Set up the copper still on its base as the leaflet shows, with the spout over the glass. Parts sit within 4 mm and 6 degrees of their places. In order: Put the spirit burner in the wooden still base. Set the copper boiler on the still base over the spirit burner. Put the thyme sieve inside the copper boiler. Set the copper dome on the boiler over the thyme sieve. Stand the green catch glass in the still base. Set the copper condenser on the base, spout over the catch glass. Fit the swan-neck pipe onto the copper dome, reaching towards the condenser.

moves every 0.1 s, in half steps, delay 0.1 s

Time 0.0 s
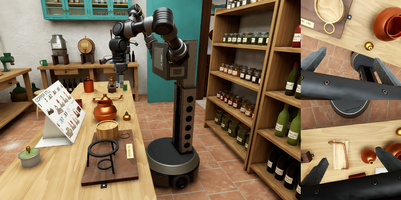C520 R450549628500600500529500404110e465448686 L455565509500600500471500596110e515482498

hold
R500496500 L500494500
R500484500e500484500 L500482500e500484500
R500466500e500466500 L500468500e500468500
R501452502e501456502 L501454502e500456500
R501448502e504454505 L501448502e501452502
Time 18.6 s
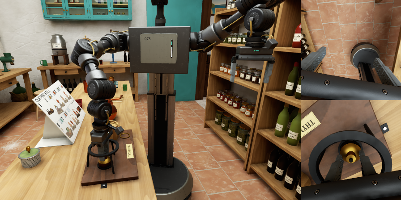C520 R450621418500600500485500401038e425517463 L593541425500600500401500515110e629458473

R501490502
R501478502
R500458500
R498440501
R493424517
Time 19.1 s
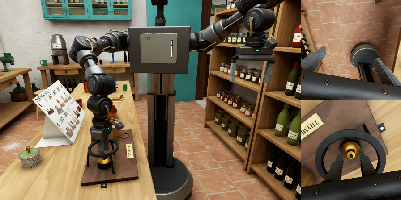C520 R450615418500600499485499401038e424513463 L593541425500600500401500515110e629458473

R487420535
R477438562
R468464586
R464480599
R464488599503502500500
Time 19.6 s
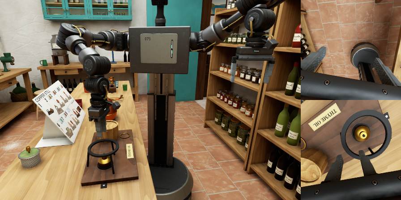C520 R445599432500600499485499401038e409500469 L593541425500600500401500515110e629458473

R465490601
R467488597
R471490586
R475492569
R482496547
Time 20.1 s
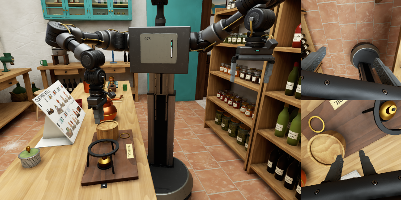C520 R436597457500600500484500401038e391497480 L593541425500600500401500515110e629458473

R489498528500502500500e489492512
hold
R500498503
hold
hold
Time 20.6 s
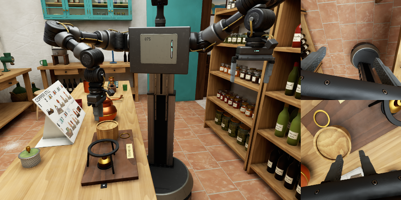C520 R434596462500600500484500401038e387495483 L593541425500600500401500515110e629458473

B499500499
B492500492
B478500479
R498498507 B463501464
L496492514 B451502453
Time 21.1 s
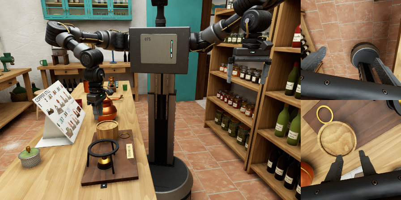C520 R432597470500600501480501402038e386495491 L589542426500600501402500519110e628458475

B445503447
B445503448
B449502453
B458501462
B473501474
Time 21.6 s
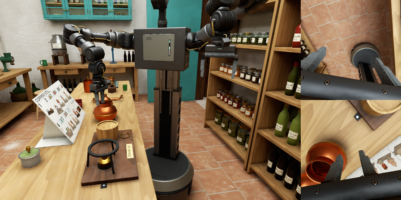C520 R422596517500600499462499408038e381495544 L568541445500600500407500537110e615458482

B488500487
R499504493 L499502493
hold
hold
hold
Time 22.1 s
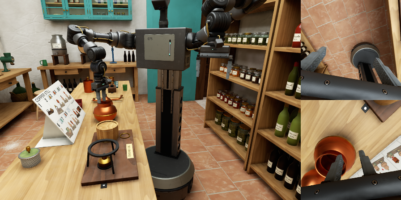C520 R422596524500600500458500409038e382496558 L565542446500600500409500540110e613458485

hold
L498498504
hold
hold
hold
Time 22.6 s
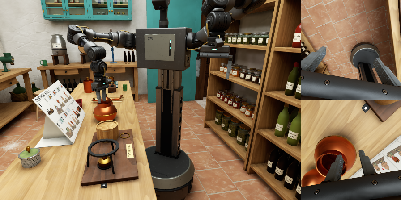C520 R422596524500600500458500409038e382496558 L565541447500600500409500540110e613458485

hold
R499498511500500500540
R498496523500500500540
R495492544500500500540
R495490562500500500540
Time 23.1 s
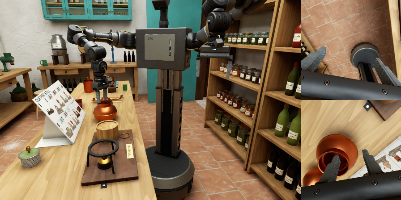C520 R422596528500600500458500409060e381495559 L565541447500600500409500540110e613458485

R495488571500502500540
R496488569500502500528
R497492552
R497494534
hold
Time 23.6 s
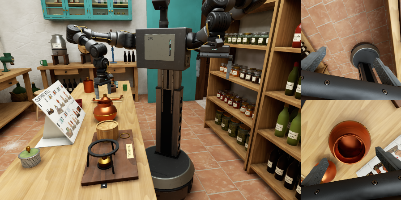C520 R421593544500600499458499409110e375495569 L565541447500600500409500540110e613458485

R500500503
hold
hold
R500508500
R499520498
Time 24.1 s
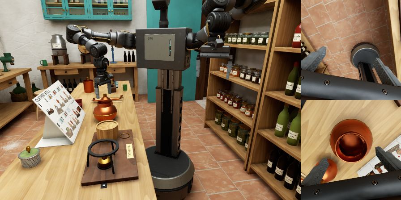C520 R421593544500600500458500409110e375495570 L565541447500600500409500540110e613458485

R499538498e501524492
R499552498e501534489
R499554498
R498546501
R498536501
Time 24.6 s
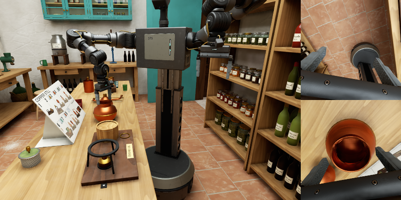C520 R420604544500600500458500409110e375502568 L565541447500600500409500540110e613458484

R500522500
R500512500
hold
hold
hold
R501498502502500499460
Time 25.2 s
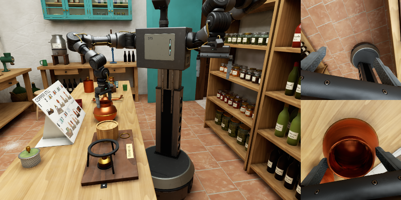C520 R420609544500600500458500409110e375506568 L565541447500600500409500540110e613458484

R501500502502500499460
R500500500500500500460
R500500500500500500460
R500500500500500500490
R500500500500500500490
R500494500500500500490
R500484500
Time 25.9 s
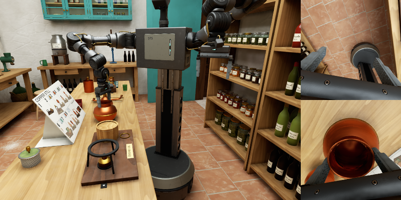C520 R420609544500600501458501409093e375506568 L565541447500600500409500540110e613458484

R500466494
R498446489
R494432466
R489436435e512446487
R484446411e522454470
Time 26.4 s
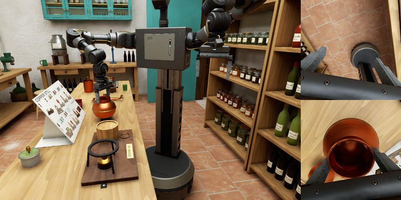C520 R420599541500600501458501409093e375499568 L565541447500600500409500540110e613458484

R480450401e527462464
R481450398e528464462
R479452402e531468463
R480450404e536472459
R482452402e539474456
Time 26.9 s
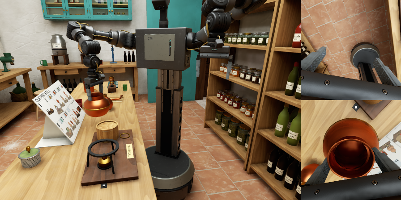C520 R414586516501600502458502409093e382489559 L565541447500600500409500540110e613458485

R484456411e542480453
R484462424e537480463
R490470443e531486471
R493480464e520494480
R497486481e512494490
